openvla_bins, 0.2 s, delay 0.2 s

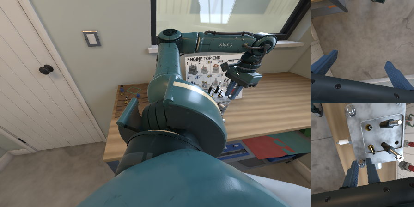R 349 -39 482, -1 76 65, -22 -63 74, 20. L -459 200 120, 0 77 64, -22 63 -75, 110. Base. Head -77 40. Camera 455, 0 -77 -64

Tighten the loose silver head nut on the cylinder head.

128 128 128 128 62 74 45 128 128 128 128 128 128 255 128 128 128 128 128
